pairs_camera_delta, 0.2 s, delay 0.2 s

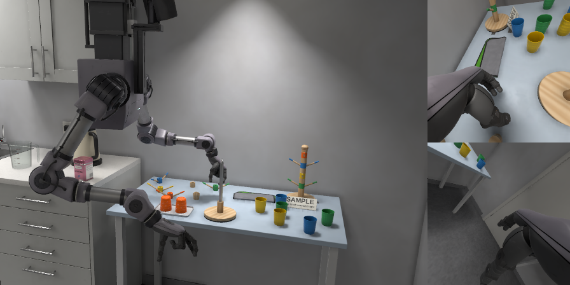R -124 377 1280, 13 99 4, 98 -14 14, 96, tips 15 -12 123, 26 105 124, 5 106 125, -11 40 66, -27 37 59. L 12 209 2047, -27 95 -16, -82 -31 -48, 48, tips 15 -15 125, 23 -78 125, 5 -79 125, -11 -40 66, -27 -38 59. Base. Camera 1568, 3 -98 -22

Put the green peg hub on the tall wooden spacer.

R: position x=+0 y=+0 z=+0 rotation rx=-0.1 ry=-0.1 rz=-0.1 thumb thumb_x=+0 thumb_y=+0 thumb_z=+0 index index_x=+0 index_y=+0 index_z=+0 ring ring_x=+0 ring_y=-1 ring_z=+0 little little_x=+0 little_y=+0 little_z=+0 | L: position x=-16 y=+3 z=+79 rotation rx=+8.8 ry=-24.7 rz=-10.9 grip=+1 thumb thumb_x=+0 thumb_y=+0 thumb_z=+0 index index_x=+0 index_y=+0 index_z=+0 middle middle_x=+0 middle_y=+0 middle_z=+0 ring ring_x=+0 ring_y=+0 ring_z=-1 little little_x=+0 little_y=+0 little_z=+0 | base forward=+0 left=+0 turn_left=+0.0
